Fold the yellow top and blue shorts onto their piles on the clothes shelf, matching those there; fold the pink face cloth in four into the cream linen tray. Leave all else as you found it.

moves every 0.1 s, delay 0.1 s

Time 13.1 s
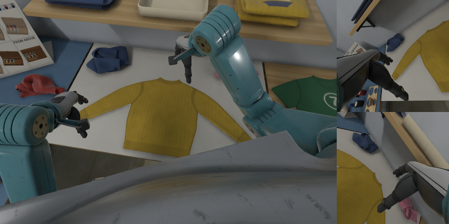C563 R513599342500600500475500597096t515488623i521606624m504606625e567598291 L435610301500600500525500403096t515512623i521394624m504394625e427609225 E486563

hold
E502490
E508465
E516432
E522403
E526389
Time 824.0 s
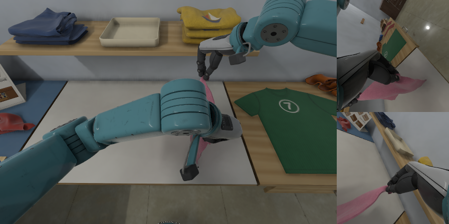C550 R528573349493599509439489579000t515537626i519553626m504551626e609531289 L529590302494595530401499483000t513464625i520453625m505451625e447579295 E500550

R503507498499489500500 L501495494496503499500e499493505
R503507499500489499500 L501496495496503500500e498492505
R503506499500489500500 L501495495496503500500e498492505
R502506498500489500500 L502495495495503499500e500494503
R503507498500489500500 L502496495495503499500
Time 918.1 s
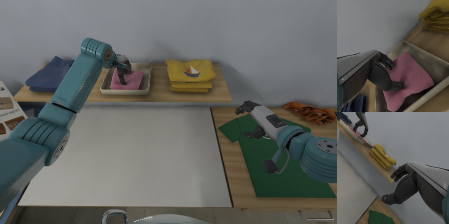C550 R562605327487587548477450583059t515510624i521584625m504584625e634549248 L454606390501600510493510401052t515486624i521420625m505420625e427580296 E500550

L500502501496499500500
L500502500496499500500
L500503500496500500500m499500500
L500503500497500500500t501502500
hold
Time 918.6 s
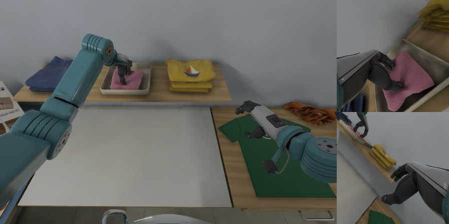C550 R562605327487587548477450583059t515510624i521584625m504584625e634549248 L454606390500600503493503400052t515486625i521420625m504420625e429577298 E500550

Lm500500501
hold
Li501499500
Lt501502499
L500504499
hold
L500503500
hold
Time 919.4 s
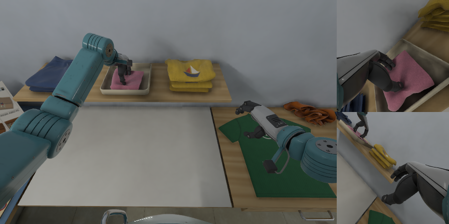C550 R562605327487587548477450583059t515510624i521584625m504584625e634549248 L454606390500600502493502400052t515487624i522420625m504420626e429576298 E500550

hold
L500498500500500500500t500501501m500499500
L500496499
L500492499501500500500i499500501
L499487499i499500500
L499483499502500499500
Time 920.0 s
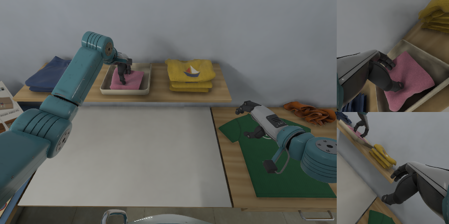C550 R562605327487587548477450583059t515510624i521584625m504584625e634549248 L454604390500600503493503400054t515488625i521419626m504419626e429576298 E500550

L499481498503500499500t500499500
L499482497505500500500
L497483496507500500500
L496484494508501499500
L495484492508501499500
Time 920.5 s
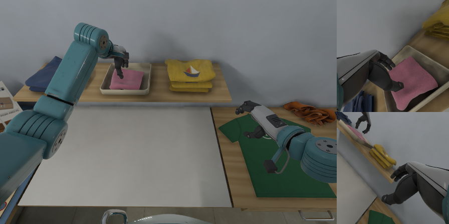C550 R562605327487587548477450583059t515510624i521584625m504584625e634549248 L453595389500599510493510401053t515488625i521420625m504419626e426577297 E500550

L494486490508500499500
L493486489508500499500
L491487487508501500500
L490488485507501500500
L490489484507500499500
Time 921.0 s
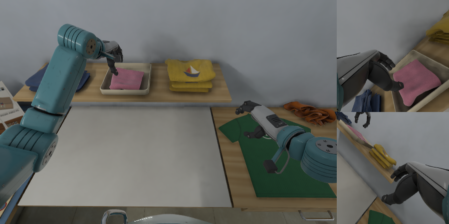C550 R562605327487587548477450583059t515510624i521584625m504584625e634549248 L450587384502597525492525404053t515487625i521420625m504419626e419583291 E500550

L489490483507500499500
L490492484507500500500
L491494486506501500500
L492495489504501499500
L495497492503500499500
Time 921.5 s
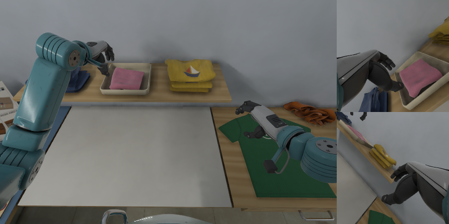C550 R562605327487587548477450583059t515510624i521584625m504584625e634549248 L444582376503593538492538408053t515487625i521420625m504419626e412588283 E500550

L497499496
hold
hold
hold
Rt500495500i500505500m500504500 L500500495t500505500i500494500m500494500
Rt500490500i500510500m500510500 L499500489501501500500t500511500i500488500m500489500
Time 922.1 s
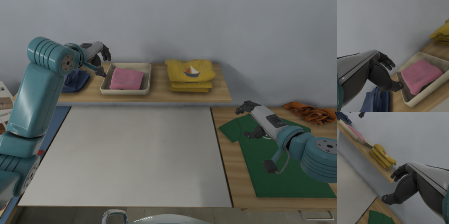C550 R562605327487587548477450583059t515510624i521584625m504584625e634549248 L443582374504592540492540409053t515487625i521420625m504419626e410589281 E500550

Rt500485500i500515500m500515500 L498501484t500516500i500484500m500485500
Rt500483499i500516499m500517500 L497501481502501500500t500517499i500485500m500483500
Ri500511499m500512500 L497502477502501500500t500515498i500490499m500485499
Rt500494499 L497502474502501500500i500492498
L496504471503501500500t500504499i500495499
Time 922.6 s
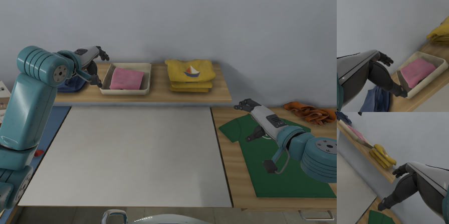C550 R562605327487587548477450583096t515491624i522603625m504603626e634549248 L442582367504591542491542410092t515506624i521400626m504400626e406593274 E500550

L496505470503501500500m500499500
L496506470503501500500
L496506472503501500500
L496507474502501499500
L496508476502501499500
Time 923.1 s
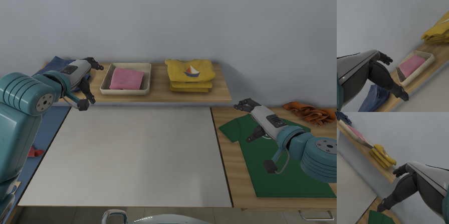C550 R562605327487587548477450583096t515488623i522605624m504606626e634549248 L440584350505588548489548413096t515513623i521394624m504394625e400598260 E500550

L496510478501502500500
L497513479
L497516480500502500500
L496519481500502500500
L496523482500502500500
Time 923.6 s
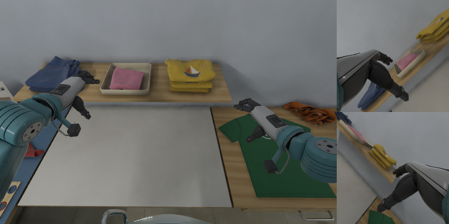C550 R562605327487587548477450583096t515488623i522605624m504606626e634549248 L438590339507587549487550414096t515513623i521394624m504394625e396600244 E500550

L497526483500502500500
L497529484499502500500
L497530485499502500500
L497530487500502500500
L497529489
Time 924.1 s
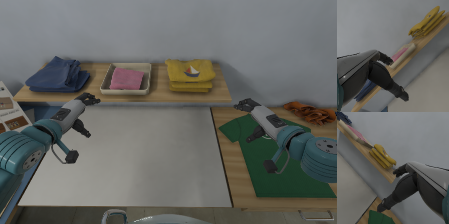C550 R562605327487587548477450583096t515488623i522605624m504606626e634549248 L436604330509587549484550415096t515513623i521394624m504394625e395599226 E500550

L498526492500501500500
L498522494500501500500
L499518495
L499513496500501500500
L499508498
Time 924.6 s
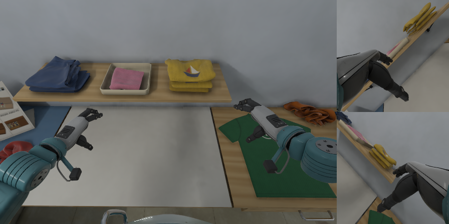C550 R562605327487587548477450583096t515488623i522605624m504606626e634549248 L435616326510587549482550415096t515513623i521394624m504394625e396599216 E500550

hold
hold
hold
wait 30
E503500
E521494
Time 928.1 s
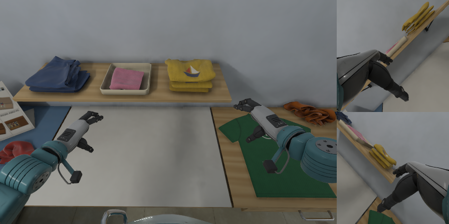C550 R563605327487587548477450583096t515488623i522605624m504606626e634549248 L435618325510587549482550415096t515513623i521394624m504394625e396598215 E500550

E551485
E582475
E599470
E597470
E574477
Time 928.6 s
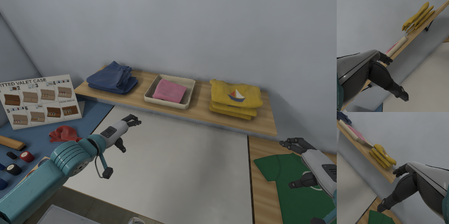C544 R591607298504587550507450586096t515488623i522605624m504606626e632551201 L471620340526587542454550427096t515513623i521394624m504394625e397600250 E520544

hold
hold
hold
hold
hold
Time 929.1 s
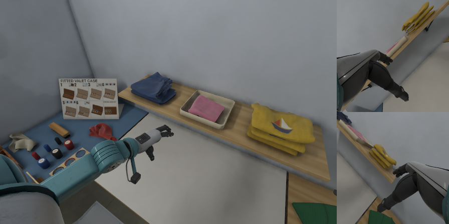C540 R603608278514587548524450583096t515488623i522605624m504606626e623552174 L493622343534587536440550437096t515513623i521394624m504394625e403602270 E531540

hold
hold
hold
hold
hold
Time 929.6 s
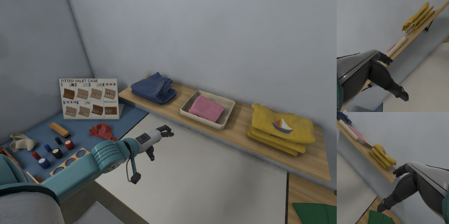C540 R603608278514587548524450583096t515488623i522605624m504606626e623552174 L494622343534587536440550437096t515513623i521394624m504394625e403602270 E531540

hold
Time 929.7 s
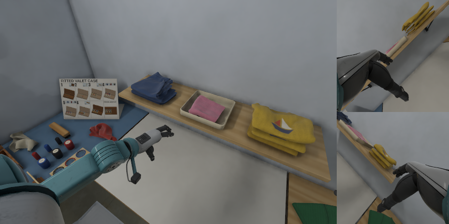C540 R603608278514587548524450583096t515488623i522605624m504606626e623552174 L494622343534587536440550437096t515513623i521394624m504394625e403602270 E531540

hold
hold
hold
hold
hold
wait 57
done
